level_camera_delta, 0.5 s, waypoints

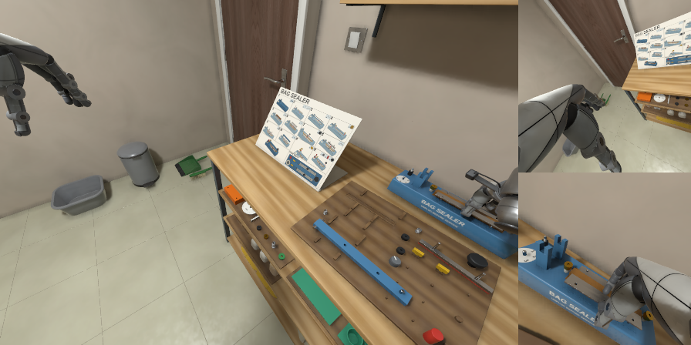R 643 493 408, -4 99 13, 80 -4 60, 8, tips 17 34 122, 18 67 124, 7 49 67, -11 47 60. L -374 157 357, 0 100 0, -6 0 -100, 104, tips 9 10 133, 25 -112 135, 6 -113 135, -11 -113 131. Base. Camera 571, 0 65 76, 100 0 0

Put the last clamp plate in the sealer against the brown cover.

R499504500500501500492t500507498i502491495m500499501r500500500 L500500500500500500500 B500500500
